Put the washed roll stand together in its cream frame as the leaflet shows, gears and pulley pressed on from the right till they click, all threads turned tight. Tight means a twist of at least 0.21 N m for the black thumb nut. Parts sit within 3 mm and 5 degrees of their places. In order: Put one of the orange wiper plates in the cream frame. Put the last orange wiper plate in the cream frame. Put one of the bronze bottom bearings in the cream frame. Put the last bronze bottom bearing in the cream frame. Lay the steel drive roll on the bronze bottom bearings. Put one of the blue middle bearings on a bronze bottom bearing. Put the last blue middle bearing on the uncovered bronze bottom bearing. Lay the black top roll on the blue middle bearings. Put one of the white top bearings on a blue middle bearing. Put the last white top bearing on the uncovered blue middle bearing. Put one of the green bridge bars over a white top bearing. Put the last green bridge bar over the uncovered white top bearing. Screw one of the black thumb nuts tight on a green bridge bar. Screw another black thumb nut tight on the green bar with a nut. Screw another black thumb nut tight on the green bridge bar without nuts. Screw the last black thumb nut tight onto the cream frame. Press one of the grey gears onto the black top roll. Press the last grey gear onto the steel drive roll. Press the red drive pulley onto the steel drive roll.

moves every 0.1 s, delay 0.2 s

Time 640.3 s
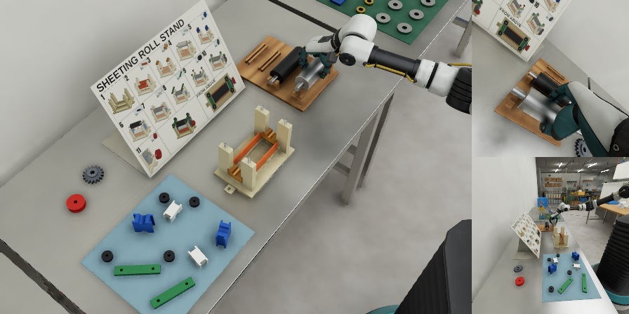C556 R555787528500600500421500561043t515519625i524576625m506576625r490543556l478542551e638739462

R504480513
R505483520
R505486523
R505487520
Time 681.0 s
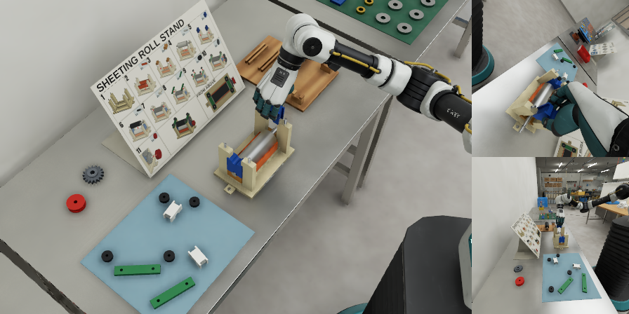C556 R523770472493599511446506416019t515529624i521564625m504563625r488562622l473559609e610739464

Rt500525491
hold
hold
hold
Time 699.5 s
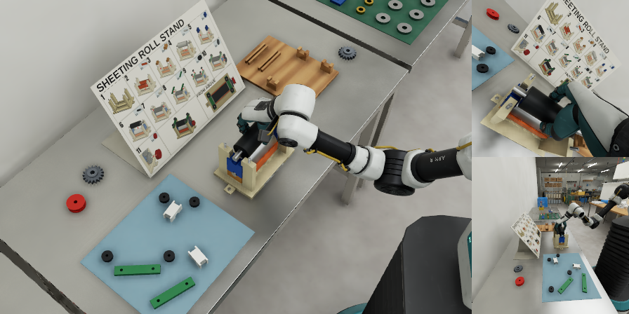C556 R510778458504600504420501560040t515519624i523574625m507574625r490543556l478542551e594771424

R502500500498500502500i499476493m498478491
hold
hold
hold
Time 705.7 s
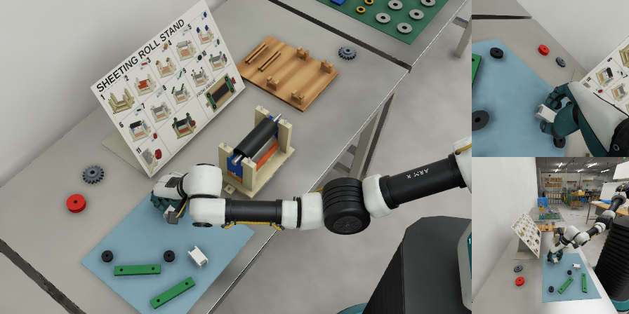C556 R456803417500600500414500552037t515521625i524573625m506573626r490540566l478539560e556750390

Rt500507500i500495500m500494500
hold
Rt500507500i500495500m500494500
Rt500506500i500495500m500494500
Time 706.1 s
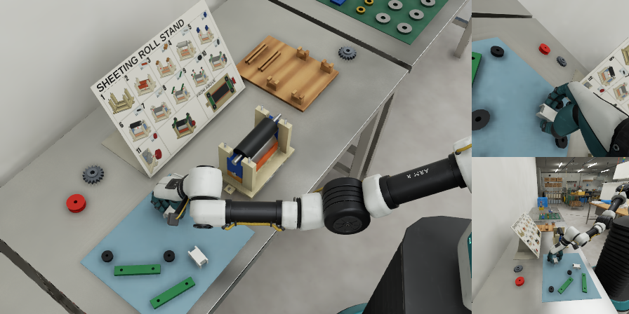C556 R456803417500600500414500552028t515526625i524569625m506568626r490540566l478539560e556750390

Rt500505500i500495500m500494500
Rt500500499i500494500m500499499
Rt500506498i499498499m500497498
Rt501512497i499497499m500495498r500500498l501500498
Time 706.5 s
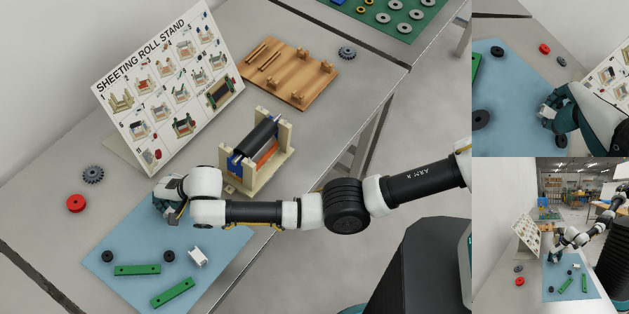C556 R456803417500600500414500552022t515528625i524565626m506565626r490540566l478539560e556750389

R501498499t501518495i499495498m500493497r500500497
Rm499492497l501500497
Ri499493498r500500497
Rr500500497l501500498
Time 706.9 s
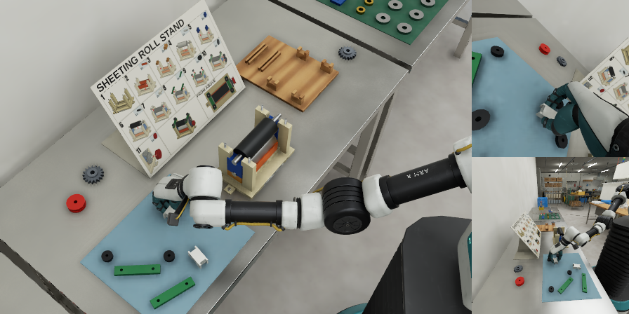C556 R456803417500600500414500552020t515530624i524565626m507565626r490540563l479539557e556750389

Rt501515496r500500497l500500498
hold
Rr500501497l500500498
hold
R503491500500498500500r500501498l500501498
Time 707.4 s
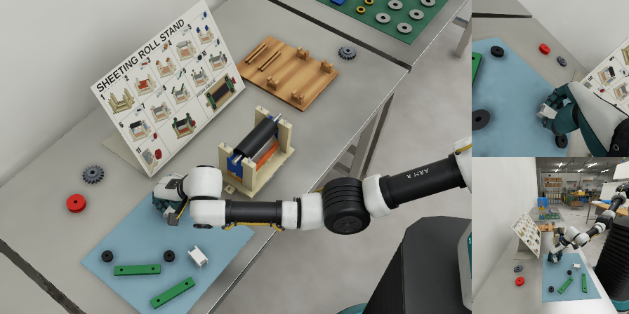C556 R456803417500600500414500552020t515530624i524565625m506565626r490540560l479539555e556750389

R506479503500496500500
R511468508500492501500m500492497r500501498l500501498
R518462513500487502500
R524461517500482502500
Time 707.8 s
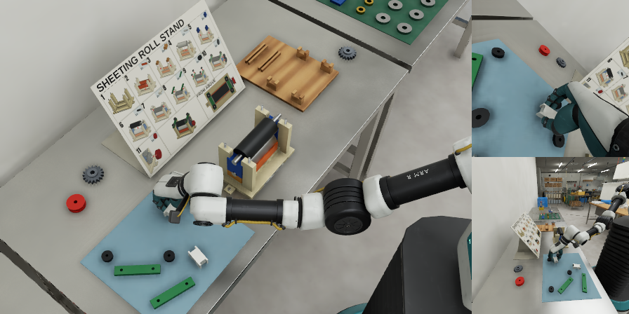C556 R457798418500600500412500548020t515530624i524565625m506565626r490541558l478540552e558753390

R526459519499480502500r499502499l500501499
R526459520499480502500
R526459520499480502500
R527460520500480502500
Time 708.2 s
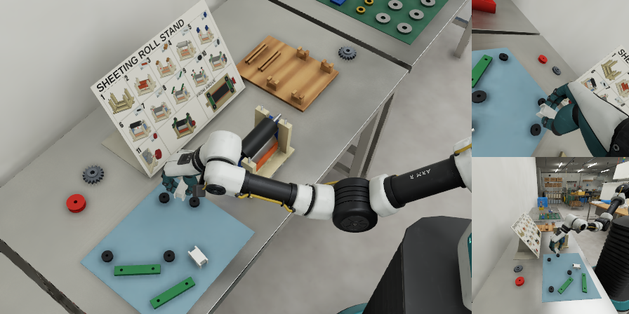C556 R466783425496600499403497526020t515530624i524565625m506565626r490543556l478541551e564759399

R529463521500479503500
R532468524499479502500
R535473527499480502500
R537477529499480502500
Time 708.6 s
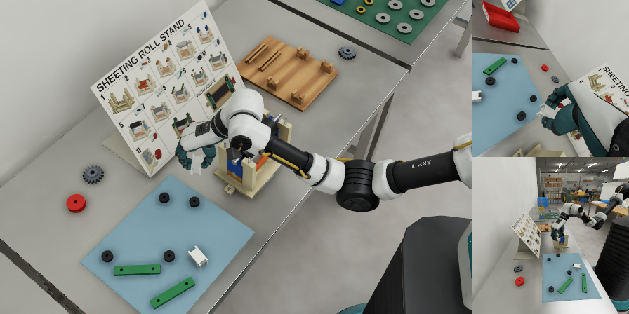C556 R477768434493600498400493498020t515530624i524565625m506565626r490543556l478542550e570760416

R539481530499480502500
R539482530498480502500
R539484531498480502500
R539489531499480502500
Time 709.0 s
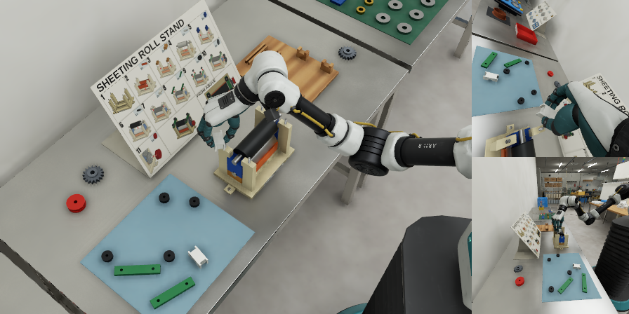C556 R491760446491599495405490470020t515530624i524565625m506565626r490543556l478542550e584755440

R539495530499480503500
R539503531498480503500
R538509531498480502500
R537514531499481502500
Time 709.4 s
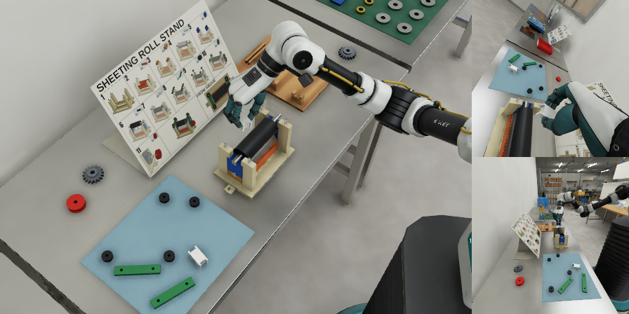C556 R506758458490599492418487445020t515530624i524565625m506565626r490543556l478542550e602743459

R536517529499482502500
R530519524499485502500
R520522515499490501500
R511519506500494501500
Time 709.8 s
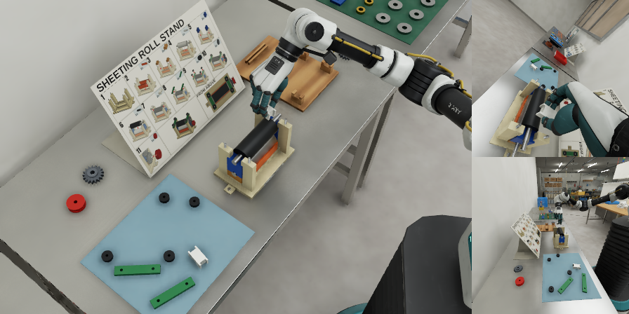C556 R520764471489599488436484425020t515530624i524565625m506565626r490543556l478542550e611735466

R504510501
hold
hold
hold
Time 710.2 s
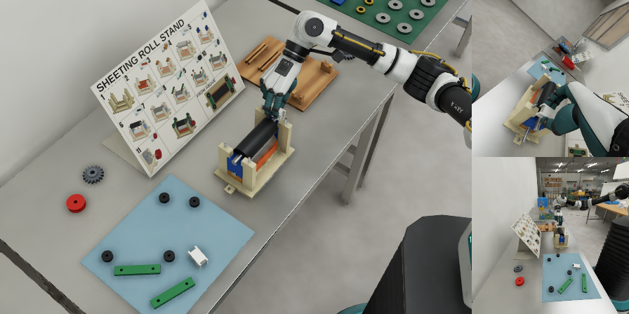C556 R524771474489598486442482421020t515530624i524565625m506565626r490543556l478542550e611736465

hold
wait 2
R500500498500501499500
R500502498499501499500
R500503499
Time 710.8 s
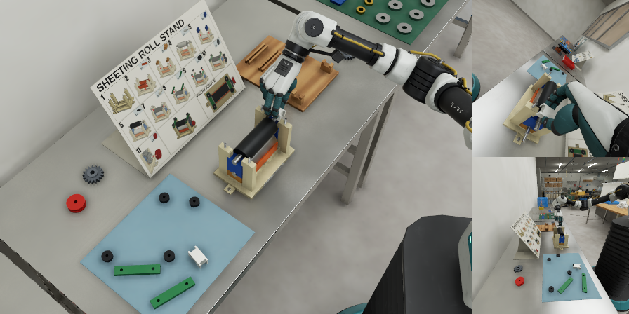C556 R524771474489599486441483421020t515530624i524565625m506565626r490543556l478542550e611736465

R500503499
R499501497
R499500496
R499499496503500498500
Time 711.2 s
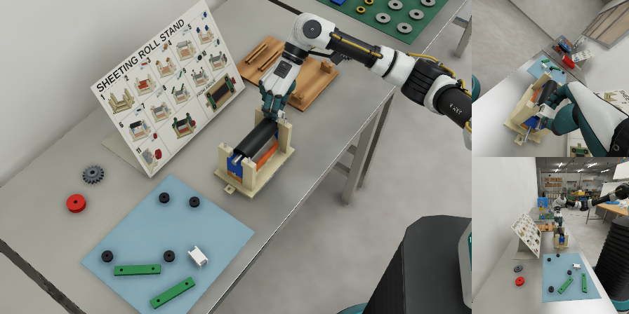C556 R523773474490598485441482421020t515530624i524565625m506565626r490543556l478542550e610737464

R499499496505500496500
R499499496506500495500
R499499496507500495500
R499499497507500494500
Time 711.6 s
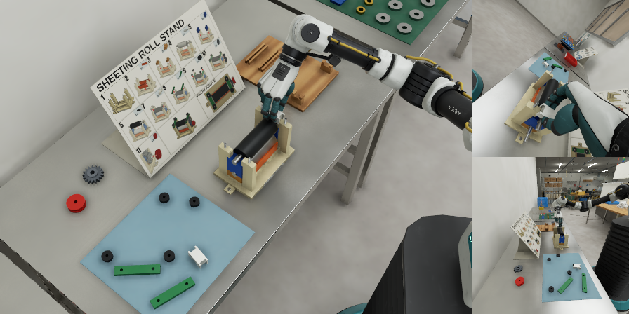C556 R523773473494599491440489421020t515530625i524565625m506565625r490543556l478542550e608739463

R499499497506500495500
R500498498504500497500
hold
hold
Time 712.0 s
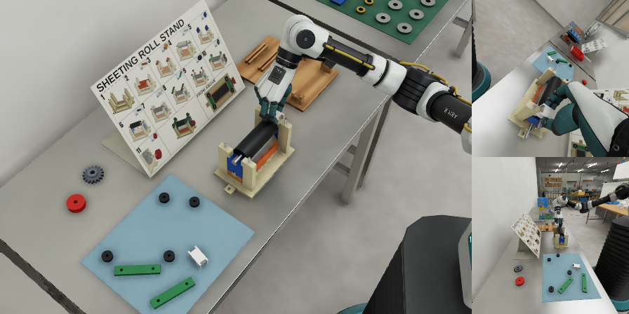C556 R523773473500600499440499420020t515530625i524565625m506564625r490543556l478542550e605741461

hold
hold
R501499499
R501500499
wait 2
Rt500508498i500496499m500497499
Rt500501500i500500501m500500501
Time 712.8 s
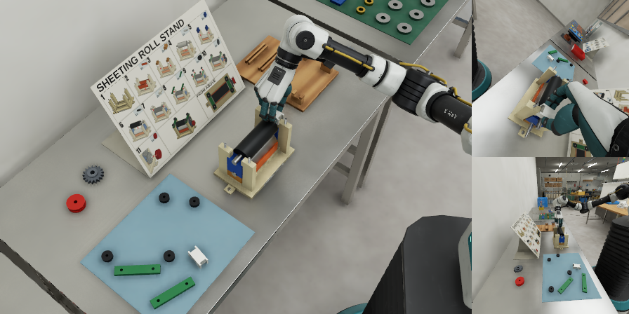C556 R523773473500600499440500420020t515530625i524565625m506564625r490543556l478542550e605741461

Rt500498500i500502500m500502500
Rt500496500i500504500m500504500
Rt500494499i500506499m500507500r500499502l500499501
Ri500504500m500507501r501496504l501498505
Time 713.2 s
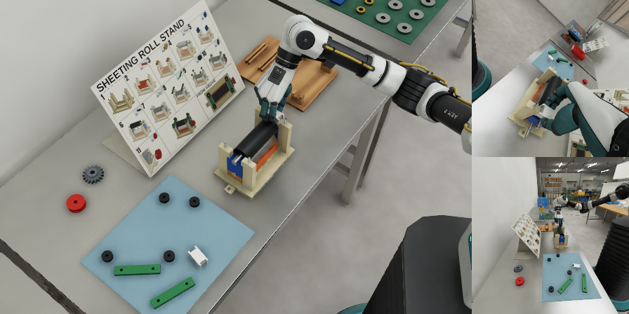C556 R523773473500600499440500420023t515527625i524566626m506565625r490543556l478542550e605741461

Rt500498500m500507501r500499505l501499504
Rm500506501r500499503l501498504
R501492499r500501504l500499504
R500481499r500500504l500499504
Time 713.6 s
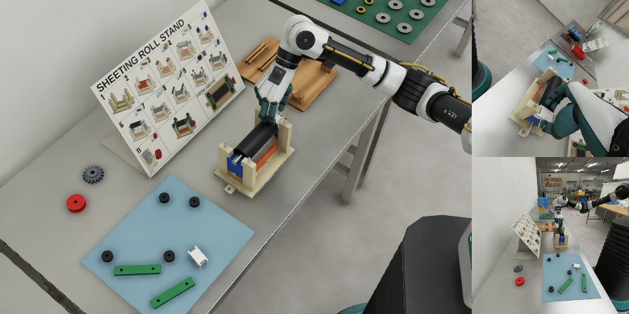C556 R523774473500600499440500420033t515522624i524571626m506570624r490541560l478540555e605741461

R500471499m500500501l500501503
R501469498m500497500r500500502l501500502
R502476498
Rr500499501
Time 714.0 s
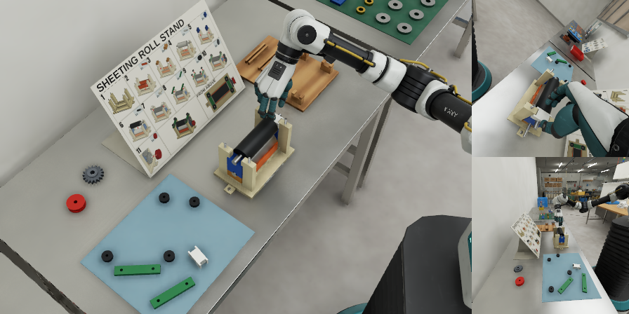C556 R523766473501600499440500420034t515523625i524571626m506574626r490541564l478539559e604738463

R501496499m500499500r500499501
hold
hold
hold
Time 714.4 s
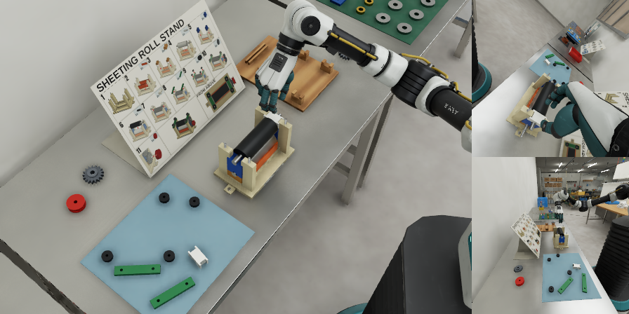C556 R523762473501600499440500420033t515523625i524571626m506571625r490540566l479539560e604737463

B499504503
B497515513
B494529525
B491541535
B489547540
